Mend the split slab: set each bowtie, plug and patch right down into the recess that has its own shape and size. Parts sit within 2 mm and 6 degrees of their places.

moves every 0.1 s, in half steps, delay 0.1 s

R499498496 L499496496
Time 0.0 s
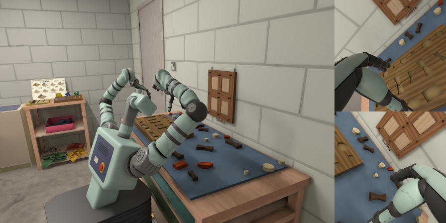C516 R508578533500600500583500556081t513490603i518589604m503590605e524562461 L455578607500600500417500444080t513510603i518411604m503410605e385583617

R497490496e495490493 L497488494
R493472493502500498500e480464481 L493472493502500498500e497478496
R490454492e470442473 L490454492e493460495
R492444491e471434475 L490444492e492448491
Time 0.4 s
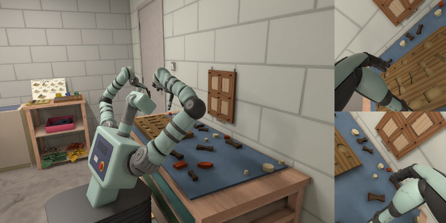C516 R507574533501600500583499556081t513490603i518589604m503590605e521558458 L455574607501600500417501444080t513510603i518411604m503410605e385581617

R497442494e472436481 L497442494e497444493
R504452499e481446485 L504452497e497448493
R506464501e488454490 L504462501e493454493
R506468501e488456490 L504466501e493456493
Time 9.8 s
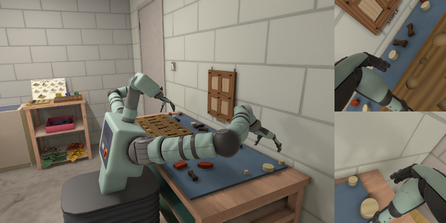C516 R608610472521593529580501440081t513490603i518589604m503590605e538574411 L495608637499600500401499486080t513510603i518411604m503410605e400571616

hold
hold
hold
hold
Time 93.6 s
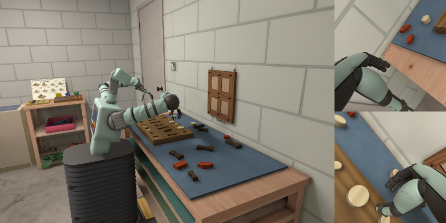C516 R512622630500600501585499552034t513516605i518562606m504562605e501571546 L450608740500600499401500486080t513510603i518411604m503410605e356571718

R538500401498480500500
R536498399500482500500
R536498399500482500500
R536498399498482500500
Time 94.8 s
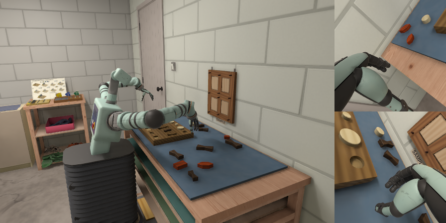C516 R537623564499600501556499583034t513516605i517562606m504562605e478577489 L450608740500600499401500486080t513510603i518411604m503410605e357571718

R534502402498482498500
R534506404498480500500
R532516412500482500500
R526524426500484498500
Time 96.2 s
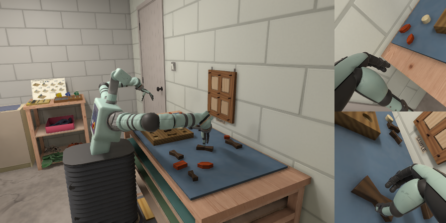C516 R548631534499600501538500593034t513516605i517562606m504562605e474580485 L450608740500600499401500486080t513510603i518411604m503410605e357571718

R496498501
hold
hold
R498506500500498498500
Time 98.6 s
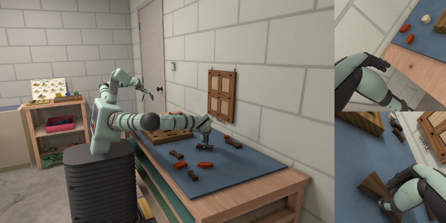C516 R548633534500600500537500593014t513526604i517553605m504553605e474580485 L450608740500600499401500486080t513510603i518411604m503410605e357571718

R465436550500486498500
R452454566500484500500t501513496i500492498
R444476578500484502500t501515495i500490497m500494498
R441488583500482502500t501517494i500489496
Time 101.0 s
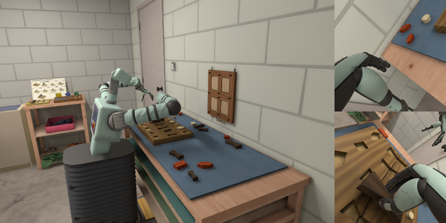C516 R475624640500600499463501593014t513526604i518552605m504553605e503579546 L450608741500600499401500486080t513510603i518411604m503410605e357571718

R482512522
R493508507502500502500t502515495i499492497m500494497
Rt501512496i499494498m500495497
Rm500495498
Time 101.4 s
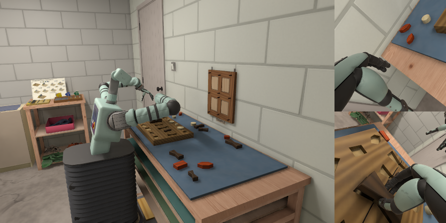C516 R472626645500600500461500592014t513526604i517552605m504553605e502581554 L450608741500600499401500486080t513510603i518411604m503410605e357571718

hold
hold
hold
hold
R499498494
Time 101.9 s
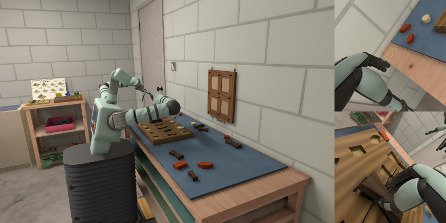C516 R472626645500600500461500592014t513526604i517552605m504553605e502581554 L450608741500600499401500486080t513510603i518411604m503410605e357571718

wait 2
R500496498
hold
R500498498500496498500
R499502496502494498500
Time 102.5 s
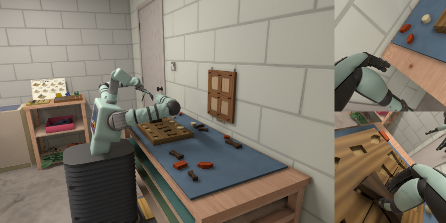C516 R472626645500600500461500592014t513526604i517552605m504553605e502581554 L450608741500600499401500486080t513510603i518411604m503410605e357571718

R499504496502494500500
R499504496
R499506496
R497508496
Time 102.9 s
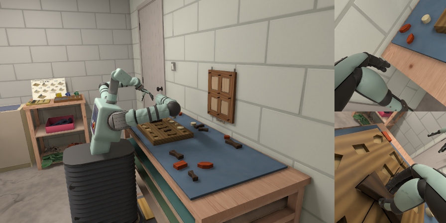C516 R472628645500600501457499590014t513526604i517552605m504553605e503583554 L450608741500600499401500486080t513510603i518411604m503410605e357571718

R498508498
R500510498t501514496i500492498m500494498
R501510496t501516495i500491498
R501508496t501517494i500489497m500493497
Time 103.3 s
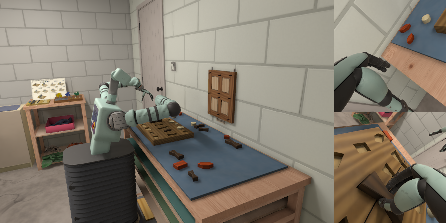C516 R472629645500600501457499590014t513526604i517552605m504553605e503584554 L450608741500600499401500486080t513510603i518411604m503410605e357571718

Ri500488496
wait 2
R501506496t502524490i499482493m501488495
R503506495t503530485i499478490m501486494
R503508495t503530485i499477490
Rt502523490i500482493m500489495
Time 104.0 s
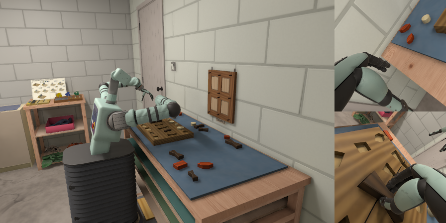C516 R472629645500600501457499590012t513528603i518553605m504554605e503584553 L449608741500600499401500486080t513510603i518411604m503410605e357571718

R499504496t500508498i499494498m499496499
R498498498t499499500i498500500m499500500
R498494500t499499500i498501500m500501500
R498488500t499498500i499502500m500502500
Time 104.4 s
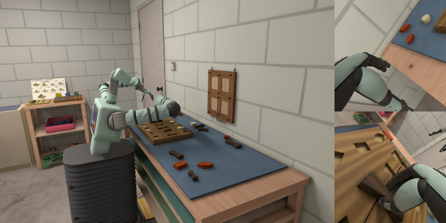C516 R472629645500600501457500591015t513526604i518554606m504555605e503584554 L450608741500600499401500486080t513510603i518411604m503410605e357572718

R497476496t499498500i499502500m500502500
R500466492t499495500i500506500m500505500
R507472474500502500500t500491501i500509500m500508500
R515484460500504500500
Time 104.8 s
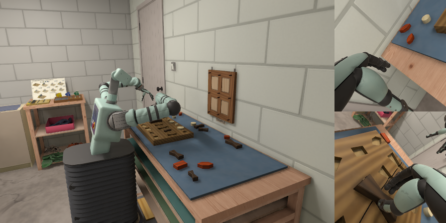C516 R473624644500600501458500591023t513522604i517558606m504558605e503581553 L450608741500600499401500486080t513510603i518411604m503410605e357571718

R512494469498506500500t500494501i501504500
R505500485t500497500
R501506496
R500512498
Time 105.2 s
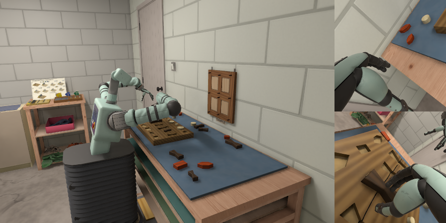C516 R475624639500600500460500592036t513515605i518564606m504564605e503580547 L450608741500600499401500486080t513510603i518411604m503410605e357571718

R499516496m499500500
R501518496
R503522493
R505528493m500500501
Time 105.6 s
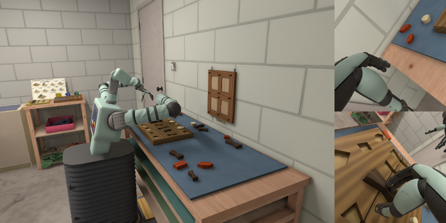C516 R475626639500600501460499592037t513515604i518564605m503564604e503582547 L449608741500600499401500486080t513510603i518411604m503410605e357571718

R505530495
R504526497m500501501
R504526497
R503528495
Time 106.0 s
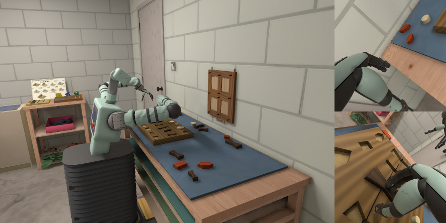C516 R475627639499600502461498592036t513515604i518563605m504563605e503584546 L449608740500600499401500486080t513510603i518411604m503410605e357571718

Ri500501501
Rm500502502
Ri500502501
Rm500503502
R505522495t500497500i500505501m500506502
R513498495493504497500t500491500i500512501m500513502
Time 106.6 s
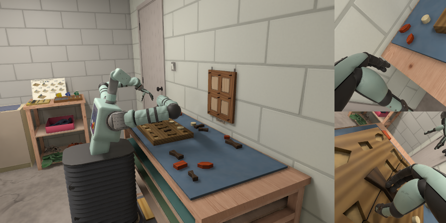C516 R475627639499600503461497592036t513515604i518564605m504563605e504584546 L449608740500600499401500486080t513510603i518411604m503410605e357572718

R524474495493510497500t500486500i500519500m499520501
R542466494495520497500t500483500i500520499m499526499
R555472491498530498500t500482499i500513499m500517498e494470481
R563484488500536498500t500486498i500509498
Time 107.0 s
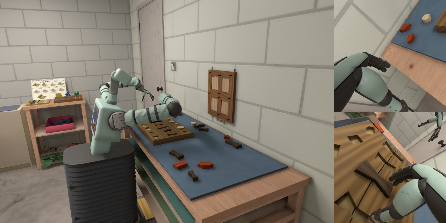C516 R483623638500600500471500596075t513499605i518585605m503587606e503581544 L450609741500600499401500486080t513510603i518411604m503410605e357572718

R567492489500538498500i500503499m500501499
R569496491500536500500
R572498492500536500500
R570498493500536498500
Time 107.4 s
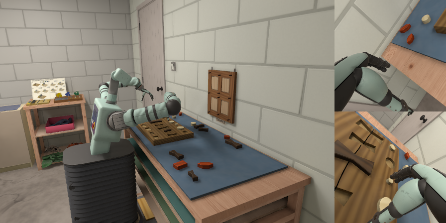C516 R498622636500600500499500600081t512488603i518589604m503591604e502577540 L450608741500600499401500486080t513510603i518411604m503410605e357571718

R568498491502536498500
R568496491502538498500
R568496491500538500500
R568498491500536500500
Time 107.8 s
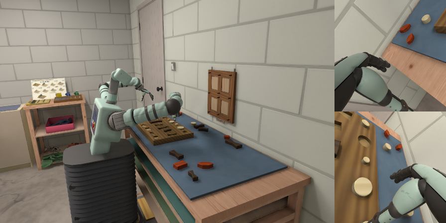C516 R514622635500600500528500596081t512488603i518589604m503591604e502575538 L450608741500600499401500486080t513510603i518411604m503410605e356571718

R569500491500536498500
R569498491500536498500
R568496491502536500500e500494520
R568498491502536498500e498492521
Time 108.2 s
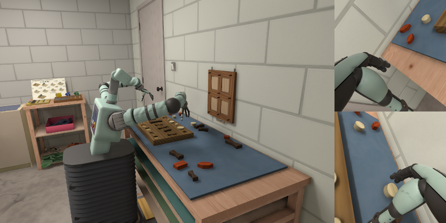C516 R530622633499600500553501585081t512488603i518589604m503591604e502575540 L450608741500600499401500486080t513510603i518411604m503410605e357571718

R568500491500536498500
R568502491500536498500
R566510491500536498500
R560516493500534500500
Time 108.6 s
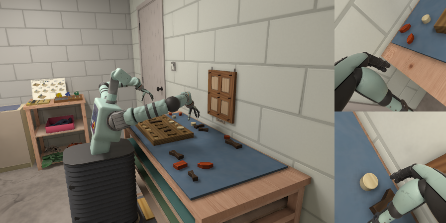C516 R545623631500600500575500567081t512488603i518589604m503591604e501574545 L450608741500600499401500486080t513510603i518411604m503410605e356571718

R550522494500530500500
R529524494500520498500
R512522498502510498500
R504514497
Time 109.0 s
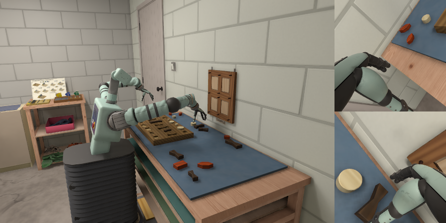C516 R555628631500600500586500551081t512488603i518589604m503591604e502576551 L450608741500600499401500486080t513510603i518411604m503410605e356571718

hold
hold
hold
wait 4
R495512497500502500500
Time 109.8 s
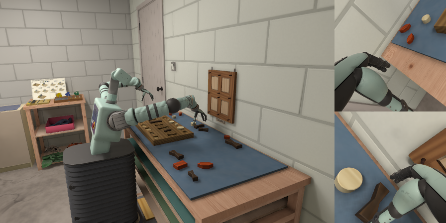C516 R555629631500600500586500551081t512488603i518589604m503591604e502577551 L450608741500600499401500486080t513510603i518411604m503410605e356571718

R495524497t500502501i500499500m500498501
R497528496t500505501i500497501m500499500
R499524494t500503501m500499501
R499516496t500506501i500497500m500494500
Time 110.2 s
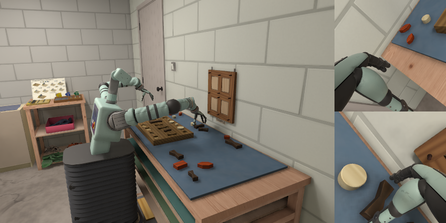C516 R555634631500600500587500550081t513490603i518586605m503590605e502579551 L450608741500600499401500486080t513510603i518411604m503410605e356571718

R498506498500500500500i500498500m500493501
R497500496t500505500i500500499m500495500
Rt501500500i500505499m500495500
Rm500495500
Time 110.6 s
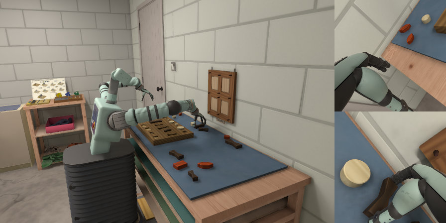C516 R555637630500600500587500550076t513494604i518583606m503584605e503581551 L450608741500600499401500486080t513510603i518411604m503410605e356571718

Rt500509501i500499500m500499500
Rt500519502i500493502m500497500
Rt500525501i500488502m500495500
R498494498m500493500
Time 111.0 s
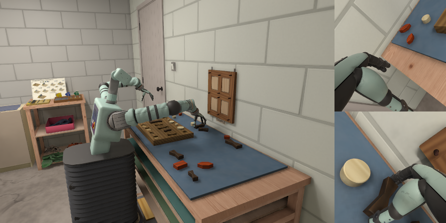C516 R555637630500600500587500550073t513496604i518583606m503582605e503581551 L450608741500600499401500486080t513510603i518411604m503410605e356571718

R498474498i499488502m500491500
R492452500
R465438509
R434436519e487450507
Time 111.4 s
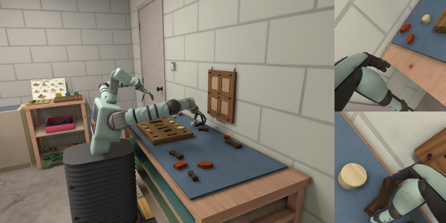C516 R554632630500600500587500550072t513498605i517583606m503582605e502578551 L450608741500600499401500486080t513510603i518411604m503410605e356571718

R414454527e486454511
R402476531e487464515
R398490532e488472523
R397496534
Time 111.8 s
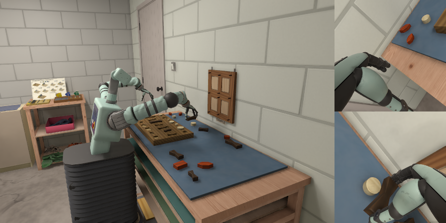C516 R537622637501600500587499550072t513498605i517583606m503582605e499568552 L449608741500600499401500486080t513510603i518411604m503410605e356571718

R397498534
R396498532
R394496533
R397496534t499521500i500488502
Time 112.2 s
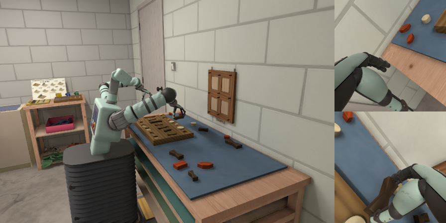C516 R514622645501600500587500550072t513498605i517583606m503582605e495562559 L450608741500600499401500486080t513510603i518411604m503410605e357572718

R399496534
R397498534
R396498532
R398498532
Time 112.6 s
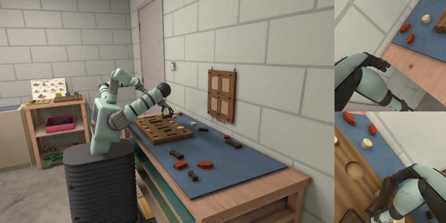C516 R491622653501600500587500550072t512498605i517583606m503582605e488556571 L450608741500600499401500486080t513510603i518411604m503410605e357572718

R404502531
R416508527
R442512517
R467514508
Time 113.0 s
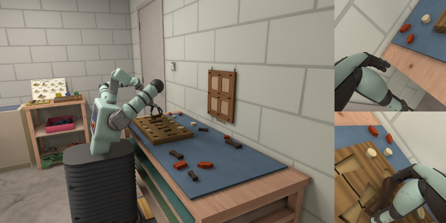C516 R470624660501600500587500550072t512498605i517583606m503582605e478552584 L450608741500600499401500486080t513510603i518411604m503410605e357572718

R486510501
hold
hold
hold
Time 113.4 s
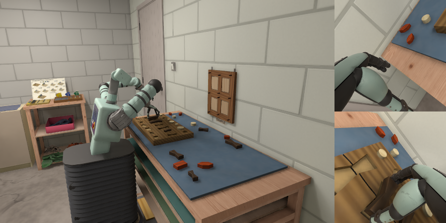C516 R466626662500600500587500550072t512498605i517583606m503582605e475553588 L450608741500600499401500486080t513510603i518411604m503410605e357572718

R495500497498502500500
R495504497498504498500
R498506498
R498506498t501521501
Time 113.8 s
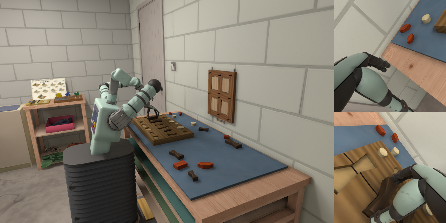C516 R465627662501600499587500548072t512498605i517583606m503582605e475553588 L450608741500600499401500486080t513510603i518411604m503410605e357572718

R499506496
R499508496
R499510496
R500512498
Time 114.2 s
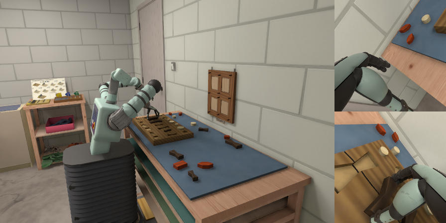C516 R465628662501600499588500548072t511498605i517583606m503582605e475554589 L450608741500600499401500486080t513510603i518411604m503410605e357571718

R500508498
hold
Rt503521501i500489502
hold
Rt502516501i500492502m500494501
R500502498t500505501i500497501m500498501
R500498498t500499500i500499500m500501500
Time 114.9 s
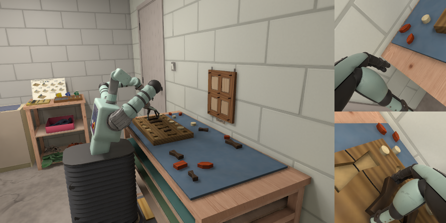C516 R465629662501600499588500548072t512498605i518583606m503582605e475554589 L450608741500600499401500486080t513510603i518411604m503410605e357572718

R500494498t500499500i500501500
R500490498t500499500m500502499
R500480498t500499500i500503499m500503500
R499472496t501501500i500504499m500497500
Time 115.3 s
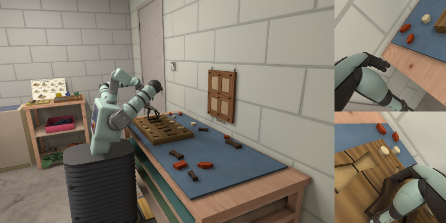C516 R466629662501600499588500548076t511494604i518584606m503583605e475554589 L450609741500600499401500486080t513510603i518411604m503410605e357572718

R497478496m500490500
R498486498502498502500t501508502i500498501m500497501
R500492498t501526501i500484503m500494500
R501496496500498502500t500505500i500496500
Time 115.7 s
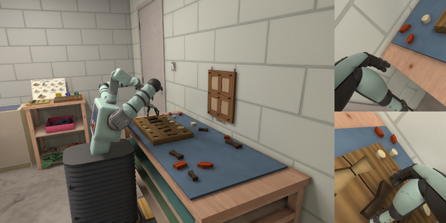C516 R465625662500600499587500549073t512497605i518586605m503578605e475552588 L450608741500600499401500486080t513510603i518411604m503410605e357572718

Rt500503499i500496499
R498498498t500494498i500497498m500497500
Rt500498499i500498499m500499500
R497500496t501517498i500492500m500492499
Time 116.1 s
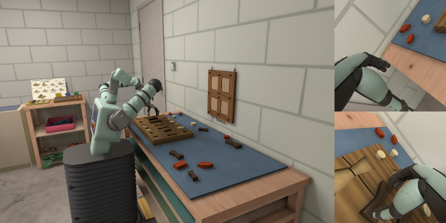C516 R466624662499600499587501550056t513506605i518576606m503574605e475552587 L450608741500600499401500486080t513510603i518411604m503410605e357572718

R499506496t500501500i500499500m500499500
R500510498i500499500
R500512498
R502516498
